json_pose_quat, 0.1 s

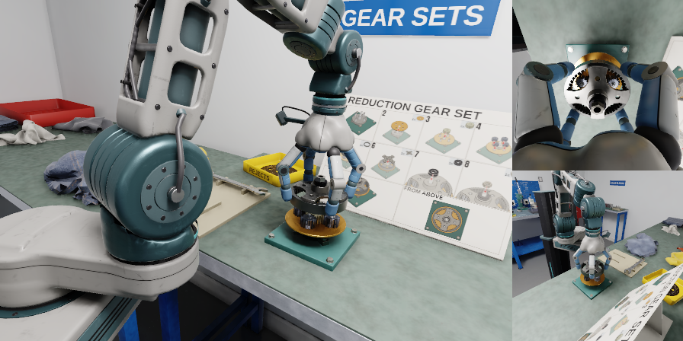R 348 -369 110, 0 0 -100, 36 -93 0, 108, tips 0 -63 157, 63 0 157, 0 63 158, -64 0 158. Base. Camera -241 -349 371, 92 17 -36, 20 -98 4
{"arm": {"position": [0.348, -0.369, 0.110], "rotation": [0.001, 0.983, 0.181, 0.001], "gripper": 0.108, "thumb": [0.000, -0.063, 0.157], "index": [0.063, 0.000, 0.157], "middle": [0.000, 0.063, 0.158], "ring": [-0.064, 0.000, 0.158]}, "base": [0.000, 0.000, 0.000]}

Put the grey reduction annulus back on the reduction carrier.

{"arm": {"position": [0.348, -0.369, 0.112], "rotation": [0.001, 0.984, 0.177, 0.001], "gripper": 0.093, "thumb": [0.000, -0.042, 0.155], "index": [0.029, 0.001, 0.151], "middle": [0.000, 0.030, 0.153], "ring": [-0.030, 0.002, 0.153]}}
